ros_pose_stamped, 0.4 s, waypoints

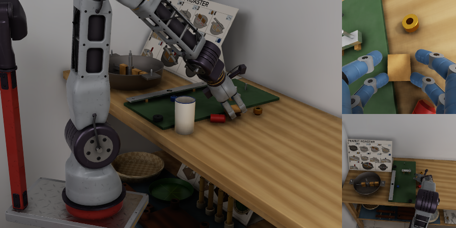R 664 -321 36, 60 -28 -75, -71 -61 -34, 45, tips 18 -30 147, 18 30 147, -18 23 146, -18 -23 146. Camera -901 -531 656, 89 23 -38, 26 -97 2
pose: {position: {x: 0.6644, y: -0.3213, z: 0.0358}, orientation: {x: -0.826, y: 0.442, z: -0.351, w: 0.021}}
gripper: {position: 0.0446}
thumb: {thumb_x: 0.0183, thumb_y: -0.0303, thumb_z: 0.1467}
index: {index_x: 0.0184, index_y: 0.0303, index_z: 0.1470}
middle: {middle_x: -0.0184, middle_y: 0.0234, middle_z: 0.1460}
ring: {ring_x: -0.0184, ring_y: -0.0233, ring_z: 0.1462}

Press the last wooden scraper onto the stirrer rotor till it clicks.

pose: {position: {x: 0.6616, y: -0.3079, z: 0.0688}, orientation: {x: -0.793, y: 0.511, z: -0.311, w: 0.115}}
gripper: {position: 0.0443}
thumb: {thumb_x: 0.0183, thumb_y: -0.0312, thumb_z: 0.1464}
index: {index_x: 0.0184, index_y: 0.0309, index_z: 0.1470}
middle: {middle_x: -0.0184, middle_y: 0.0056, middle_z: 0.1401}
ring: {ring_x: -0.0184, ring_y: -0.0056, ring_z: 0.1403}
